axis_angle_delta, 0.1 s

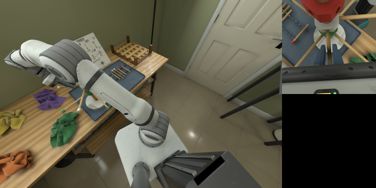R 515 318 211, -22 -48 -85, -91 41 0, 16. Base. Camera -14 117 673, 48 -26 -84, -47 -88 0

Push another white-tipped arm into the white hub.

position: 0.0 0.0 0.1; gripper: 2.4
base: 0.0 0.0 0.0
